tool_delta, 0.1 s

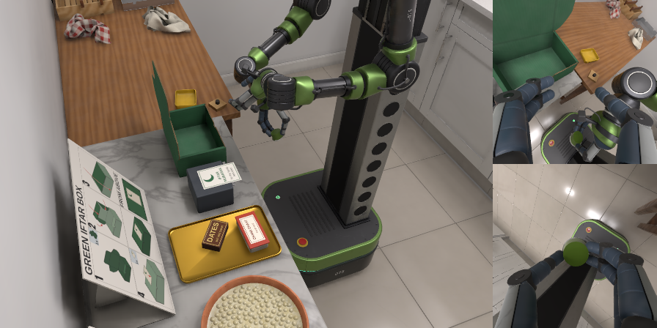R 109 1006 1142, 26 89 -36, -75 42 50, 30, tips 0 -23 145, 12 24 146, -12 23 146. L -16 808 1093, -61 64 47, 38 -28 88, 61, tips 0 40 145, 12 -39 147, -12 -38 147. Base. Camera 1837, 0 72 70, 100 0 0

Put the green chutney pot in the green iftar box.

R525485476517497514485t500513495i500486495m500489497 L532485510490515495501t500501500i500500500m500500500 B500500500
